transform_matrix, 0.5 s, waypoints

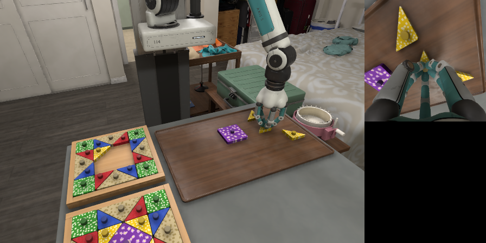R 533 286 34, 0 0 -100, 97 23 0, 10, tips 0 -13 147, 13 -4 147, 8 11 148, -7 10 148, -12 -4 147. Base. Camera 1124 -172 537, -80 18 -58, 25 97 -4
matrix: -0.231 0.973 -0.004 0.533 0.973 0.231 -0.002 0.286 -0.001 -0.004 -1.000 0.034; gripper: 0.010; thumb: 0.000 -0.013 0.147; index: 0.013 -0.004 0.147; middle: 0.008 0.011 0.148; ring: -0.007 0.010 0.148; little: -0.012 -0.004 0.147
base: 0.000 0.000 0.000

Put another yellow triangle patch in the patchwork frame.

matrix: -0.223 0.975 -0.003 0.531 0.975 0.223 -0.001 0.277 0.000 -0.003 -1.000 0.074; gripper: 0.000; thumb: 0.000 -0.006 0.143; index: 0.005 -0.002 0.143; middle: 0.002 0.003 0.142; ring: -0.002 0.002 0.142; little: -0.004 -0.001 0.142
